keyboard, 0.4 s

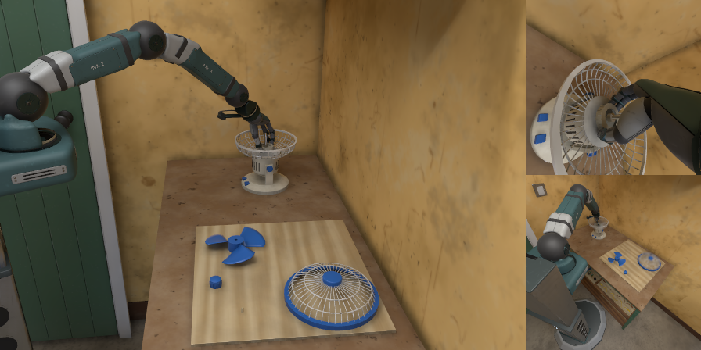R 12 630 1562, 23 97 -12, 49 -1 87, 46, tips 15 16 124, 24 78 125, 6 77 125. Base. Camera 777, 0 43 90, 100 -1 0

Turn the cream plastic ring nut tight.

> d1 s1 i24 e38 j18 x15 thumb 0 -3 0 index 0 0 1 middle 0 -1 0
